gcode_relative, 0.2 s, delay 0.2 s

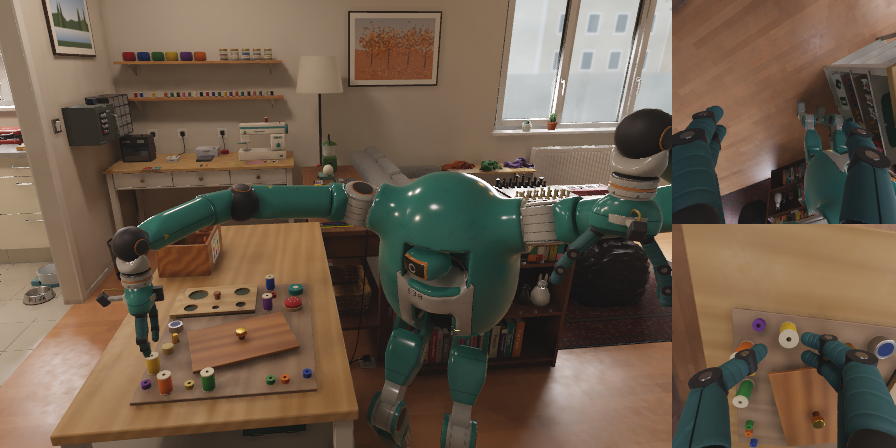R 594 -525 90, 1 0 -100, -77 -64 -1, 37, tips 0 -27 145, 12 26 146, -12 27 147. L 427 328 333, 0 -1 -100, 0 -100 1, 126, tips 0 75 145, 12 -74 147, -12 -74 147. Base. Camera 1164 192 662, -85 -39 -34, -41 91 -1

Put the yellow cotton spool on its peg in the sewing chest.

T1 G91 G1 X0.0 Y0.0 Z0.0 A0.0 B0.0 C0.0 S36.8
M100 (base) -0.4 -0.4 0.0
